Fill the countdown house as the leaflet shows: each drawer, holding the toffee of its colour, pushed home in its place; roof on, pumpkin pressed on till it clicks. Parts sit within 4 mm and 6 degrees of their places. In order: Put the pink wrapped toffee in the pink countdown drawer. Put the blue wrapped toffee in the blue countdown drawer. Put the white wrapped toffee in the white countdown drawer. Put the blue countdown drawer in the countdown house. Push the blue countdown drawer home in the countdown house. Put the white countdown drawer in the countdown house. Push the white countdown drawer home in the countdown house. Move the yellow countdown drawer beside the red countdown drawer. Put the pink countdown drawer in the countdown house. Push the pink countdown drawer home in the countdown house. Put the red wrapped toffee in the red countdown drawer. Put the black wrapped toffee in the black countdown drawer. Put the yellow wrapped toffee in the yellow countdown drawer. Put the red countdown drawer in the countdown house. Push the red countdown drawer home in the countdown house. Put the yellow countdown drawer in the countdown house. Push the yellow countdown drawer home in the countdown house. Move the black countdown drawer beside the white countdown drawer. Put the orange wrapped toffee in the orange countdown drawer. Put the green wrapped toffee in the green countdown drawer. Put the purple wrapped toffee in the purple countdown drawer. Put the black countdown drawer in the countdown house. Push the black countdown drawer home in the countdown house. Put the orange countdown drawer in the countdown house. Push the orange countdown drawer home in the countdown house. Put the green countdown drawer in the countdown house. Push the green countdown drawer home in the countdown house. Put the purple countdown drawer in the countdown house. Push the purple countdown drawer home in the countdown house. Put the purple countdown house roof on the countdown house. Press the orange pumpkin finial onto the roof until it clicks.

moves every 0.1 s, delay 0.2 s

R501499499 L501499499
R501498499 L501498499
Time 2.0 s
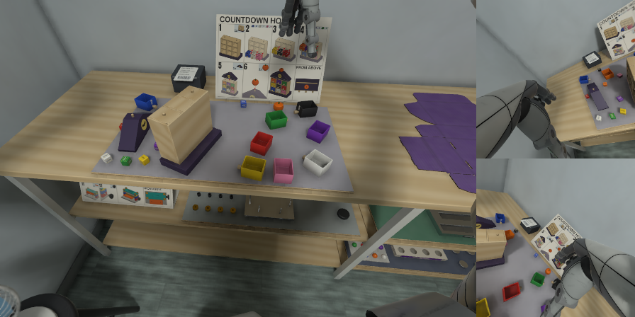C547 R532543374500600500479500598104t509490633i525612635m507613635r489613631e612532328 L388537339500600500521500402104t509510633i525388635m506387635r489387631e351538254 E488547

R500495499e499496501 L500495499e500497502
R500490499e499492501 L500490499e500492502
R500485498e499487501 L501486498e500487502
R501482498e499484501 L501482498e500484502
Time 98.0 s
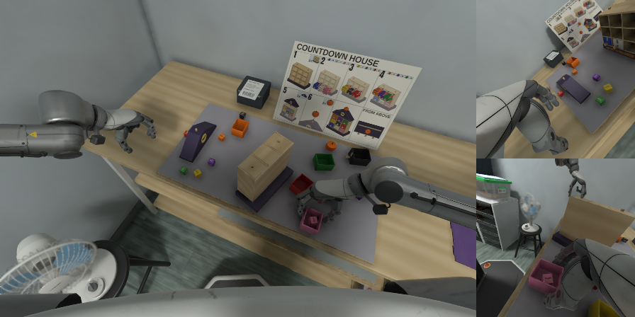C556 R559664309485594468410500543055t513515634i525586636m506586635r490544571e648588257 L425638360500600500440500420065t512490634i526409635m507409635r489457571e356546283 E498555

Rt501504500i500495500m500495500
Rt500499500i500499500m500495500
Rt500508499i500496499m500497499r500500499
Rt501517497i499493498m500494498r500500497
Rt502526495i499489498m499491497
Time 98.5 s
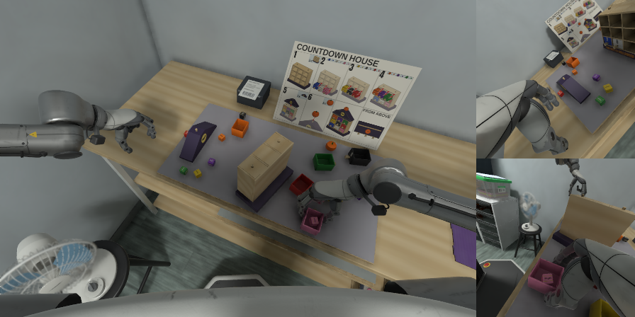C556 R559664309485594468410500543048t513517634i526581636m507580636r490544571e647589257 L425638360500600500440500420065t512490634i526409635m507409635r489457571e356546283 E498555

Rt502524495r500500497
Rt502524495i499488498m499489497r500500497
R500494499t502523495i499487498m500488497r500500497
R499487500499500501500t502523495r500500497
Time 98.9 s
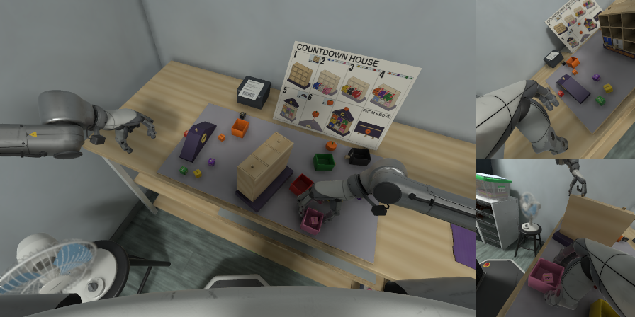C556 R559664309485594468410500543045t514520634i526581635m506580635r490544568e647589257 L425638360500600500440500420065t512490634i526409635m507409635r489457571e356546283 E498555

R495478502499497501500t501523495r500500497
R490469505499494501500t501524495r500501497
R482462510499490500500t501524495r499501497
R475458514499486500500t501524495
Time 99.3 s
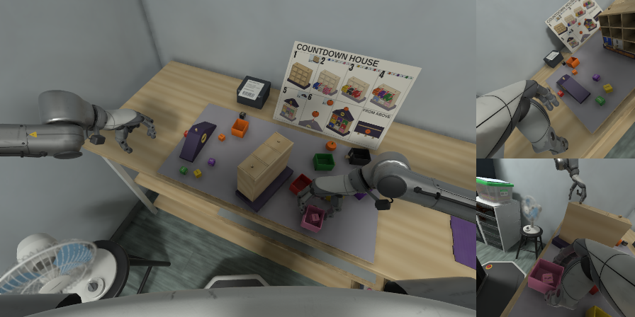C556 R557657310485593467408500540045t513519634i526580636m507580635r490544564e648586258 L425638360500600500440500420065t512490634i526409635m507409635r489457571e356546283 E498555

R469456518499483500500t501524495r499501498
R466454519500482500500t501524495
R465453519500481500500t501524495r500502499
R464454520499480500500t501524495 L500499498
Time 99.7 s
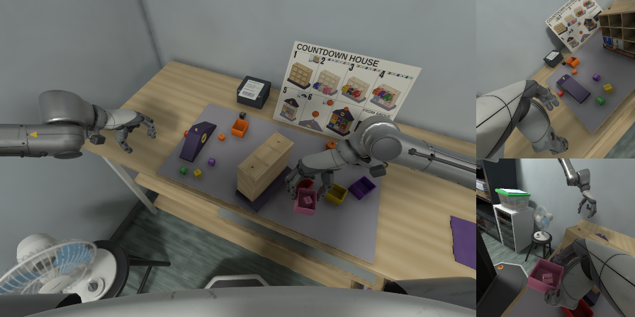C556 R546639316493593464402500520045t513519634i526580636m507580635r489545561e644584274 L425638360500600500440500420065t512490634i526409635m507409635r489457571e356546283 E498555

R461459521499478501500t501524495
R458466523500477501500t501524495
R453477526500475500500t501524495
R450486528500472500500t501524495
